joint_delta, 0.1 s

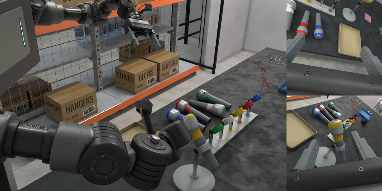R joints 93 49 -108 68 -8 57 -145, 675 -275 243, 20 93 -31, 79 4 62, 65. L joints 56 60 -32 120 -65 1 -71, 547 257 262, 51 -67 -55, -63 -72 29, 110. Torso joints 721. Camera 680 -857 646, -12 87 -48, 99 13 0

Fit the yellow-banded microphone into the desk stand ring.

done
